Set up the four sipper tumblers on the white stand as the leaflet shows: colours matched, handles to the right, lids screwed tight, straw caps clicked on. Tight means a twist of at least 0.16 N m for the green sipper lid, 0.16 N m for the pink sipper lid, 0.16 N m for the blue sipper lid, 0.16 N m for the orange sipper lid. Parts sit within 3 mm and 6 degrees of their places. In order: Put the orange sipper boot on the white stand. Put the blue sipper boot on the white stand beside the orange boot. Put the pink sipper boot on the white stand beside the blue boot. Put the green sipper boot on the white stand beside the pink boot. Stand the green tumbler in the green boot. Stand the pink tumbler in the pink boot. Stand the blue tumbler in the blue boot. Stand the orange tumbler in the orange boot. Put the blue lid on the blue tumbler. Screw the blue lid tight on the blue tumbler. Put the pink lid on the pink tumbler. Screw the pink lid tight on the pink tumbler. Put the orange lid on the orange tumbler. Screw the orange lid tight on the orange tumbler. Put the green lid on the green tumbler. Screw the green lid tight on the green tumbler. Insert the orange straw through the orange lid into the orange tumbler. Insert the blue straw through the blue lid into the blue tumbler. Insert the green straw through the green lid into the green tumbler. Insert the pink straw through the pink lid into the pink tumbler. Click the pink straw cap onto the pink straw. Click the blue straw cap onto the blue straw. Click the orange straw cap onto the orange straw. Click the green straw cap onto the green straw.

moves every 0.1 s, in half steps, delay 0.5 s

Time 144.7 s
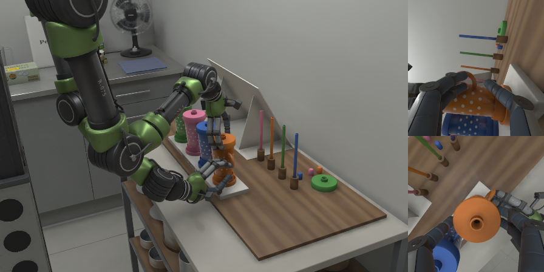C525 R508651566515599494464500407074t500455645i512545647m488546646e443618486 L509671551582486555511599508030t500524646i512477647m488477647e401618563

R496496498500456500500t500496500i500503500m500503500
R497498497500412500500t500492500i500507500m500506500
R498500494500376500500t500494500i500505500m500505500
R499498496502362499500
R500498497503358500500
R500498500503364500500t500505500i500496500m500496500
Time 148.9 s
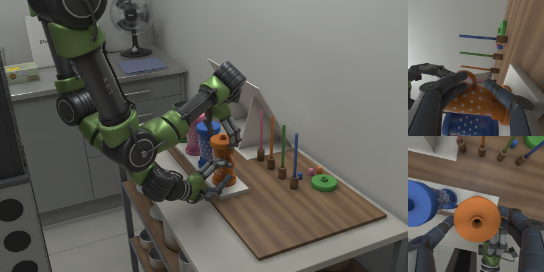C525 R508651566514599510560500420074t500455645i512546647m488547647e450617488 L509671551582486555511599508030t500524646i512477647m488477647e401618563

R497498503500520497500
hold
hold
hold
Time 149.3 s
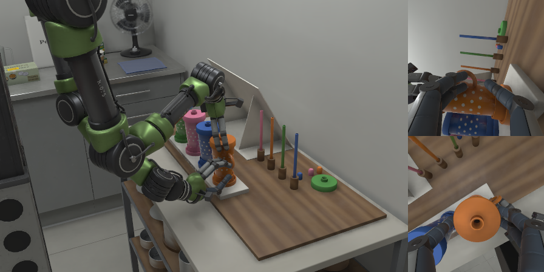C525 R507651565516599497486499401074t500455645i512546646m488546647e443618485 L509671551582486555511599508030t500524646i512477647m488477647e401618563

Rt500507500i500494500m500494500
R499498498t500499500i500499500m500499500
Rt500499500i500501500m500502500
R499498498500492500500t500498500i500503500m500503500
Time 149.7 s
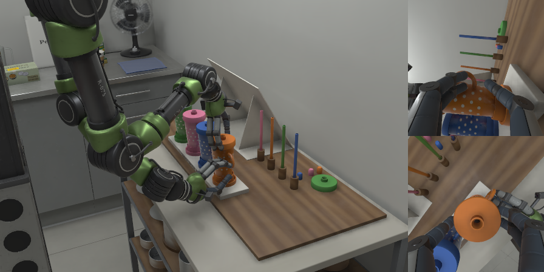C525 R507651566516599494463500407074t500455645i512546646m488546647e443618486 L509671551582486555511599508030t500524646i512477647m488477647e401618563

R497498497500454500500t500497500i500504500m500504500
R497498497500412500500t500492500i500507500m500506500
R497498497500378500500i500504500m500504500
R497498497501364502500t500496500
R500496497503358500500
R500496500503364500500t500505500i500495500m500496500
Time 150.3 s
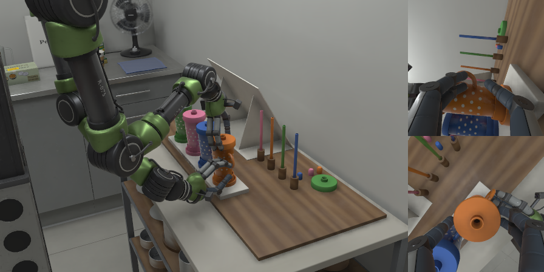C525 R507651566516598494464500407078t500453645i512548646m488548647e443618486 L509671551582486555511599508030t500524646i512477647m488477647e401618563

R500498500503402500500m500495500
R497500500501446502500t500505500i500494500m500495500
Rt500505500i500495500m500495500
Rt500505500i500495500m500495500
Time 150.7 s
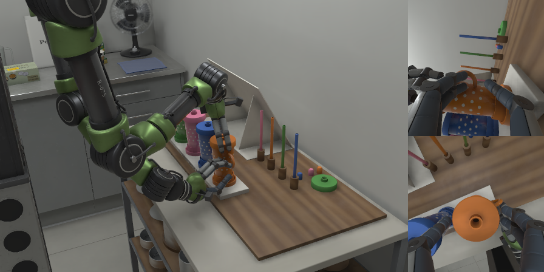C525 R507651565517599502521499402090t500446645i512553646m488553647e445618486 L509671551582486555511599508030t500524646i512477647m488477647e401618563

Rt500505500i500495500m500495500
R497498500500508500500t500503500i500498500m500498500
R498500501498546501500t500508500i500494500m500495500
R497500503498590501500t500513499i500490500m500491500
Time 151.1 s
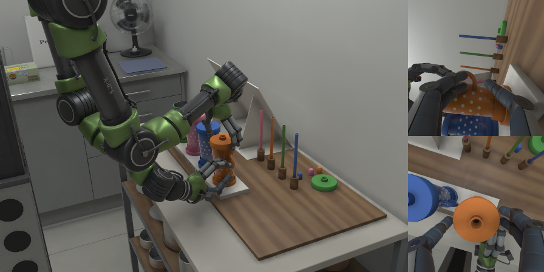C525 R508651566512598513574500433081t500451645i512548646m488549647e452616490 L510671551582486555511599508030t500524646i512477647m488477647e401618563

R497500503500622500500t500515499i500489500m500489500
R494500502502636499500t500515499i500487500m500488500
R497500503502642499500m500488499
R498500504502636499500t500511499i500491499m500491499
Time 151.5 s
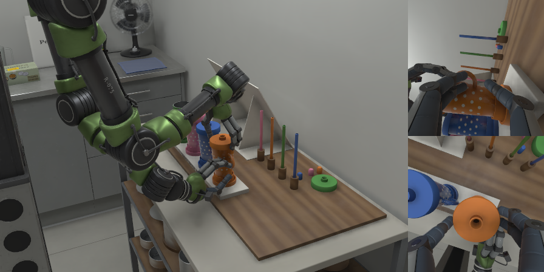C525 R507651565511598513575500434076t500453645i512546646m488546647e452616490 L509671551582486555511599508030t500524646i512477647m488477647e401618563

R499498506503598497500t500504500i500497500m500497500
R498496504t500499500i500501500m500501500
R498496501500520497500t500498500i500502500m500502500
R497496500500498497500t500497500i500503500m500503500
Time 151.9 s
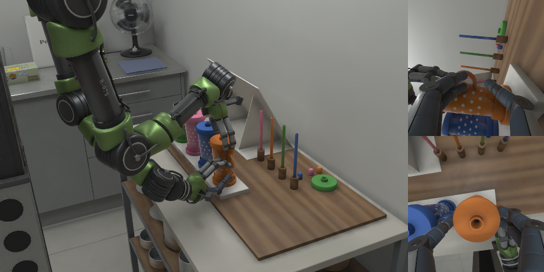C525 R507651565516599503526499403074t500455645i512545647m488545647e446618486 L509671551582486555511599508030t500524646i512477647m488477647e401618563

R496498498499456498500t500496500i500504500m500504500
R496498495500410500500t500493500i500506500m500506500
R499500496500378500500t500495500i500504500m500504500
R500498497503362500500
